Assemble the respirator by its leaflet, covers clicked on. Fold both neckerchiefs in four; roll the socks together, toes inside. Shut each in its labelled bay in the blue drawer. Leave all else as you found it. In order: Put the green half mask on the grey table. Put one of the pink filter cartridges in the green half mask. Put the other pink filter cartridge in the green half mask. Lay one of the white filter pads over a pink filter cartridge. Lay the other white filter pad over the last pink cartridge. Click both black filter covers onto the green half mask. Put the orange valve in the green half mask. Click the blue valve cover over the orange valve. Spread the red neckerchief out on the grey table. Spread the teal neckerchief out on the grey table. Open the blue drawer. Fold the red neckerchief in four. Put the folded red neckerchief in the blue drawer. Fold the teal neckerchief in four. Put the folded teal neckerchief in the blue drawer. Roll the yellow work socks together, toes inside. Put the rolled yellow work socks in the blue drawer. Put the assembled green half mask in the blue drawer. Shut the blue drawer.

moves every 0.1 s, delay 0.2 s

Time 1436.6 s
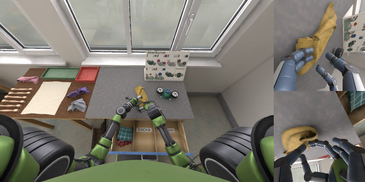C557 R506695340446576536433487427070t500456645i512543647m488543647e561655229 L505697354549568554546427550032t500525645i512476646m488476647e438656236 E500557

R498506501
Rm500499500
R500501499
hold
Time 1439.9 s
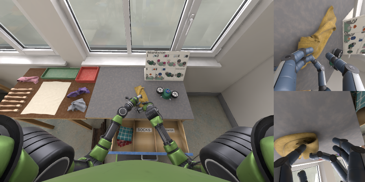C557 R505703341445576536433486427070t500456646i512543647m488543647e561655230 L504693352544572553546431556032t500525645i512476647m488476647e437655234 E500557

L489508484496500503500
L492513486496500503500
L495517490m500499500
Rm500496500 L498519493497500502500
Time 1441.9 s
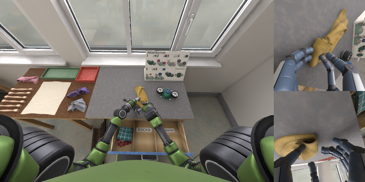C557 R505703340447576537434489426076t500455646i512543647m488553645e562655230 L499697347538580547550439562035t500525645i512476647m488470648e436655231 E500557

Rm500474498 Lm500486500
Rm500473498 L500500495m500488500
Rm500473498 Lm500489500
Rm500473498 Lm500490500
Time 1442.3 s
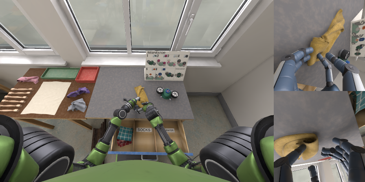C557 R505703340446576536434487426073t500456645i512543647m488549645e561655230 L500695347539578548550438561036t500525645i512476647m488469648e435655230 E500557

Rm500474498 Lm500491500
R501498503499499501500m500475498 L500501496m500491500
R502498502499495501500 L499500498m500490500
R504498501499490501500 L499500500m500490500
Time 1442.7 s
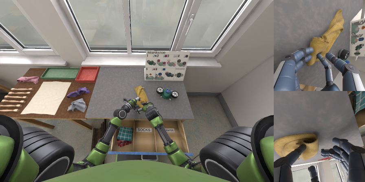C557 R505703340445576535434487426069t500456645i512543647m488541646e561655230 L500695347539578548550438560033t500525645i512476647m488474647e435655230 E500557

R506499500499485501500 L499500501
R507499499500481501500m500489498
R508500498500479501500m500500501 L500500501m500497500
R508500498500478500500m500515503 L501501500m500507500
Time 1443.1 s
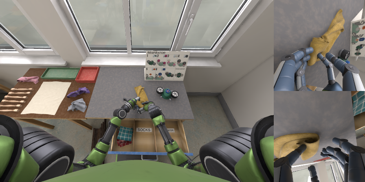C557 R506703340440576525447486416059t500457645i512543647m488522644e559655230 L499695347539579548550438561037t500525645i512476647m488465647e436655230 E500557

R508499498500478500500m500519503 L501503498m500510499
R508499499500479500500m500516501 L501505497m500510499
R507499499501482501500t500499500m500509500 L501506496
R506500499501485501500 L501506496m500503500
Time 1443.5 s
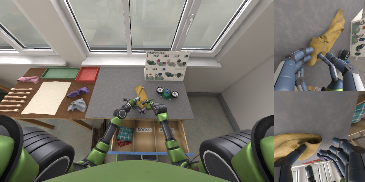C557 R509703339435576508472486405068t500457645i512543647m488540647e556655232 L500696347539579548550438561033t500525645i512476647m488474646e436655230 E500557

R504500499500489500500m500502500 L501506496
R503499500500492500500 L501505497
hold
hold
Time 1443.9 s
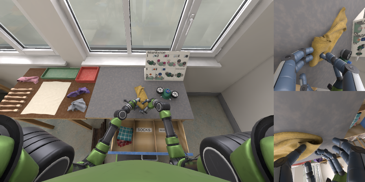C557 R511703339434576500484486402069t500456645i512543647m488542647e554656236 L500698346539579548550438561032t500525645i512476647m488476646e435655230 E500557

hold
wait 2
R499501498t500499501 L498502497
R498501498500501499500 L496505496501501499500
L496508496502501498500
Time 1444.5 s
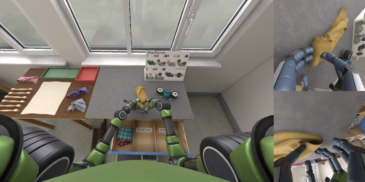C557 R511703339434575499485486402069t500456645i512543647m488542647e554656236 L500699346539579548550438561032t500525645i512476647m488476646e435655230 E500557

L497509497
L499508499502500498500
L501505501502499498500
Rt500500499 L504503503
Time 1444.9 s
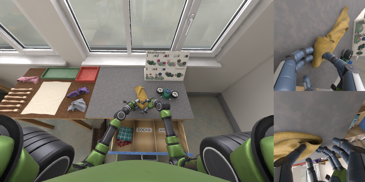C557 R510703339435576500484487402070t500455646i512543647m488542647e554656236 L499701345541577549549436559032t500525645i512476647m488476646e435654229 E500557

L506501505501500499500
L507500506
Rt500501500 L507499507
L506499506
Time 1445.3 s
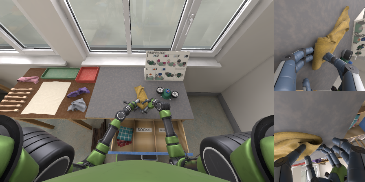C557 R510703338435576500484487402070t500455645i512543647m488542647e554656236 L500702346542576550548435559032t500525645i512476647m488476646e436655230 E500557

L506499505
R500500499 L504499503
hold
hold
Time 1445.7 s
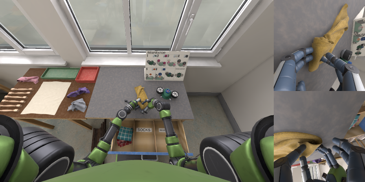C557 R510703338435576500484487402070t500456645i512543647m488542647e554656236 L502702348542576550548435558032t500525645i512476647m488476647e436655233 E500557

hold
L500500500t500496500i500504500m500504500
L501501501501499500500i500505500m500505500
L501502501t500496500i500505500m500505500
L501502500502500499500t500496500i500505500m500505500
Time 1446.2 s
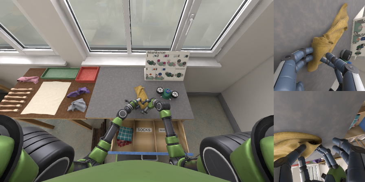C557 R511703338435576500484487402070t500456645i512543647m488542647e554656236 L503702349542576550548435558029t500523645i512477647m488477647e436655233 E500557

L501502499503500498500t500496500i500505500m500505500
L500501499504500497500t500496500i500505500m500505500
L499501499504500497500t500496500i500505500m500506500
L499501498503500498500t500495500i500506500m500506500
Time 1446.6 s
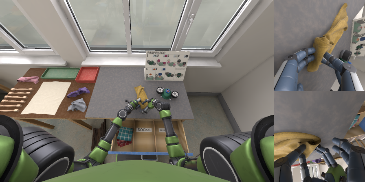C557 R511703338435576500484487402070t500456645i512543647m488542647e554656236 L503703349543574552547433557020t500519645i512483647m488482647e436655233 E500557

L499502498503500498500t500495500m500507499
L499501498503500498500t500495500i500506499m500507499
Rt500501500 L499501498t500494500i500507499m500507499
L499500498t500498499i500507499m500507499
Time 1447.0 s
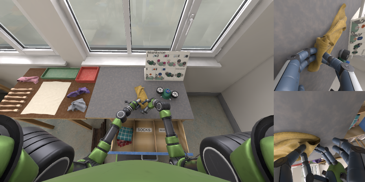C557 R511703338435576500484487402070t500456645i512543647m488542647e554656236 L503704349545571555545429554013t500516646i512487647m488485647e436655232 E500557

Li500507499m500503499
Li500508499
Li500508499
Rt500502501 Lt500498499i500508499
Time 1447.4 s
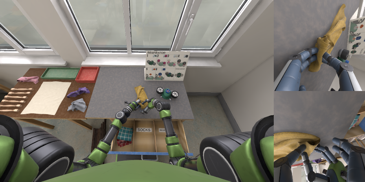C557 R511703338435576500484487402070t500456645i512543647m488542647e554656236 L502704348546569556545428553011t500517646i512491648m488486648e436655231 E500557

Lt500497499i500505498m500503499
Lt500491497i500509496m500508497
Rt500501500 Lt500484494i500513494m500512495
Lt500481491i500516492m500515493
Lt500482492m500514494
hold
R500500499499499500500
R500497498
R500494498
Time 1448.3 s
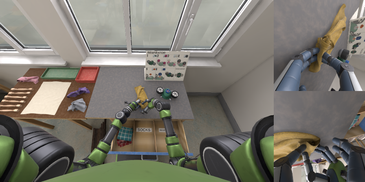C557 R511703338435576500485487402069t500456646i512543647m488542647e554656236 L502704348546570556545428553008t500515645i512492648m488489647e436655231 E500557

R502489496t500501499
R506484494500500500500
R510480491500501500500
R512479489500502500500t500499500
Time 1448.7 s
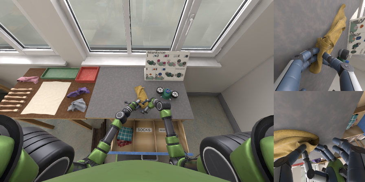C557 R511700337435576499485486402069t500457645i512543647m488542647e554656235 L503704348546569556544428553007t500515645i512492648m488490646e436655231 E500557

R510485491
hold
hold
hold
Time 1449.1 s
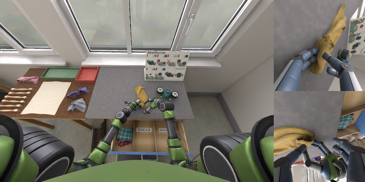C557 R515695335435576500483486402069t500456645i512543647m488542647e554655231 L503704348546569556544428553007t500515645i512492648m488490646e436655231 E500557

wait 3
R502498498 L499498498
R504496497 L497496498
R504496495 L494494496499500500500
R503497494501501501500 L491493494
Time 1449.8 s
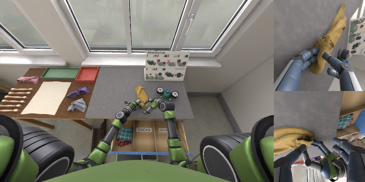C557 R515694335435576500483486402070t500456645i512543647m488542647e554655231 L502704348546569556544428553007t500515645i512492648m488490646e436655231 E500557

R501498493 L488495492
R499498493500502500500 L485497490
R496498492500503500500 L482499488499500501500
R493498492500503500500 L480499486
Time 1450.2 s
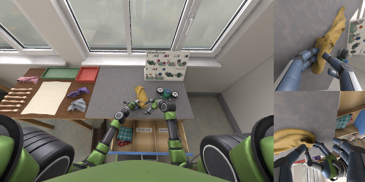C557 R516693333435576501482486403070t500456645i512543647m488542647e554655229 L499702346546570555544429554007t500515645i512492648m488490646e435654227 E500557

R490499492500503500500 L478499485499500501500
R488499492500503500500 L477500484499500501500
R486500491500503500500 L476499484499500501500
R484499491500503500500 L476499484499500501500
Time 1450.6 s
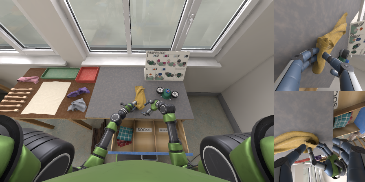C557 R513693330435576503479486403070t500456645i512543647m488542647e555654226 L491702341545571554545430555007t500515645i512492648m488490646e435653221 E500557

R483500491500503500500 L476499484499500502500
R482500491500504500500 L476500484
R482500490 L476500485499500501500
R482500490500503500500 L477500485499500501500
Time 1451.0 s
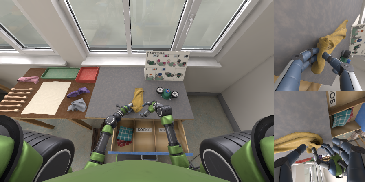C557 R508693328435576506475486404070t500456645i512543647m488542647e558653223 L484702337544572553546431556007t500515645i512492648m488490646e438651214 E500557

R482499490500503500500 L479500486
R484499491 L482500488499500501500
R487499493500502501500 L486500491499500501500
R491500495 L490500494
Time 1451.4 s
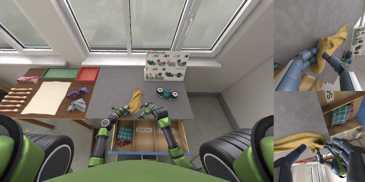C557 R502693325436576508472486405070t500456645i512543647m488542647e562653222 L476702332543573552547432557007t500515645i512492648m488490646e442649209 E500557

R495500497500501500500 L494499496
hold
R499500499
hold
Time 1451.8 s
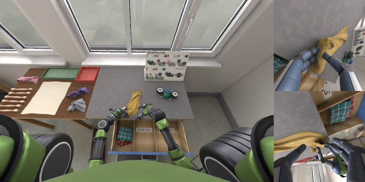C557 R499693323435576509470486406070t500456645i512543647m488542647e563653222 L473702330543574552547433557007t500515645i512492648m488490646e444648208 E500557

hold
L500500500
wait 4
R499500499500499500500 L496498499496500503500
L493497498492499507500
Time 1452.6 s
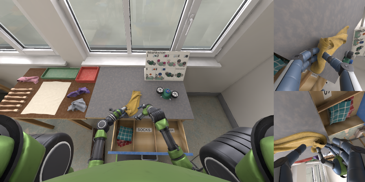C557 R499693323436576509470486406070t500456645i512543647m488542647e564653222 L473702330543574552547433557007t500515645i512492648m488490646e444648208 E500557

R498500499500498500500 L490495499488499510500
R498500500500498500500 L490495499487498511500
R498500500500497500500 L490494501485498511500
L491494502484497512500
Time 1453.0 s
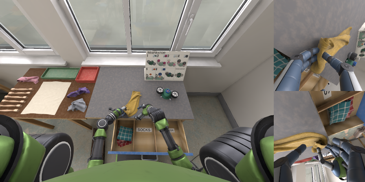C557 R499693323436576508472486405070t500456645i512543647m488542647e563653223 L471701329536582545552442563007t500515645i512492648m488490646e444649209 E500557

R498499500500497500500 L492494504483497513500
L494494504482497514500
R498500500500497500500 L497494506482497515500
R498500500 L500494508481497515500
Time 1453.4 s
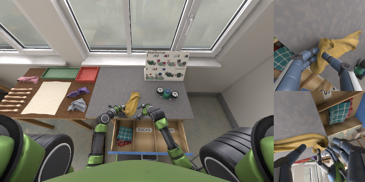C557 R498693323435576506475486404070t500456645i512543647m488542647e563653224 L467700330523593529557463574007t500514645i512491648m488490646e441651216 E500557

R498500500500497500500 L503494510481498514500
L505495511481498514500
R499500501500497501500 L507497511480498514500
L509498511480498515500
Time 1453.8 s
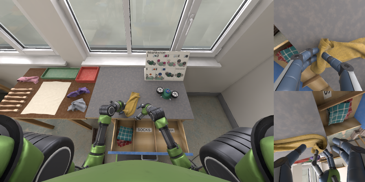C557 R497693323435576504477486404070t500456645i512543647m488542647e562653225 L467698332507599508559489580006t500514644i512491649m488490646e440655231 E500557

R499499500501498500500 L512499512480499515500
R498499500501498500500 L514500512480499514500
R498499500500497500500 L515500512480499514500
R498500500500497500500 L514501512480499514500
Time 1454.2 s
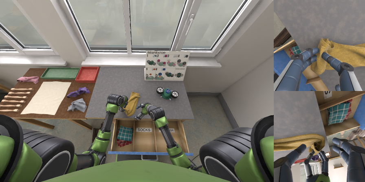C557 R497693323435576503480486403070t500456645i512543647m488542647e562654225 L470698335489598485556518580006t500513644i512491649m488490646e444656250 E500557

L514501512479500514500
R498500499500498500500 L514503511479500514500
R498499499500497500500 L514503511480500514500
R498499500500497500500 L512504510482500513500
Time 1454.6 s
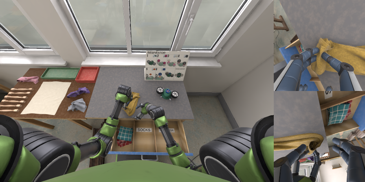C557 R496694324435576501483486402070t500456645i512543647m488542647e561654226 L474699339474589462550546573006t500513644i512491649m488489646e451653270 E500557

R498499500500497500500 L510505508484500511500
L508505506487500509500
L505504504492500506500
hold
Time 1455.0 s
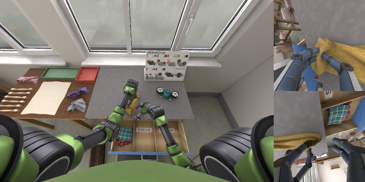C557 R496693324435576498486486402070t500456645i512543647m488542647e561654227 L478700342462574444542568561005t500513644i512491649m488489646e459647284 E500557

hold
hold
hold
R492500498500498500500
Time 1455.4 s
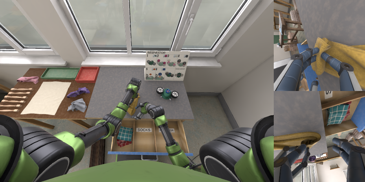C557 R498694321435576498487486402070t500456645i512543647m488542647e564655225 L481701340459569440539572557005t500513644i512491649m488489646e463646284 E500557

R484500497
R477500497501498500500
R474502498
R476504501
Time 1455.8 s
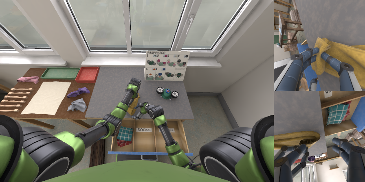C557 R492693323435576497488486402070t500456645i512543647m488542647e561654229 L479701343459569441539572557005t500513644i512491649m488489646e460646287 E500557

R480506503500500500500
R486508503
R492510502
R496508501 L500499499
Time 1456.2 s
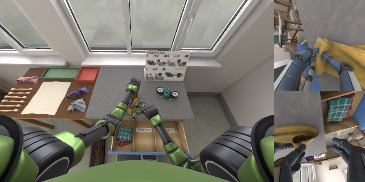C557 R485695324435576497489487402070t500456645i512543647m488542647e561655233 L479701343459569441539572557005t500513644i512491649m488489646e460646287 E500557

hold
R499501499
hold
hold
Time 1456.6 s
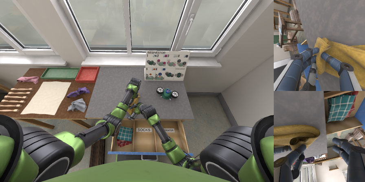C557 R483698324435576497489486402070t500456645i512543647m488542647e560655233 L479701342459569441539572557005t500513644i512491649m488490646e460646286 E500557

R500501499
R500503499
R500505499t500500501
R500507499
R500507499
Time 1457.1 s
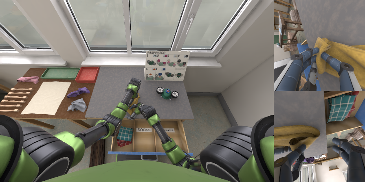C557 R483699324435576497489486402070t500456645i512543647m488542647e560655233 L479701343459569441539572557005t500513644i512491649m488490646e460646286 E500557

R500507499
R500506499t500499500
R500505499
R499505499
